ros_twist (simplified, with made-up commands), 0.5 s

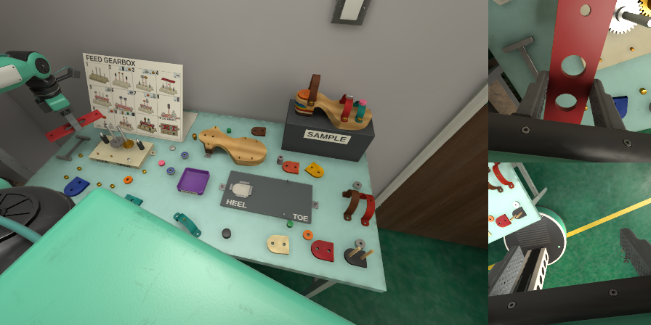R 495 -412 522, 0 0 -100, 0 -100 0, 110. L 366 818 139, 0 1 -100, -28 -96 -1, 46. Base. Head 27 52. Camera 120 36 659, 55 28 -79, 46 -89 0

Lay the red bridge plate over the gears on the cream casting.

right_twist: {linear: {x: 0.000, y: 0.000, z: 0.000}, angular: {x: 0.00, y: 0.00, z: 0.00}}
right_gripper: {position: 0.110}
left_twist: {linear: {x: 0.039, y: -0.069, z: 0.063}, angular: {x: 0.00, y: 0.00, z: -0.68}}
left_gripper: {position: 0.036}
cmd_vel: {linear: {x: 0.000, y: 0.000}, angular: {z: 0.000}}
head: {pan: 0.00, tilt: 0.00}
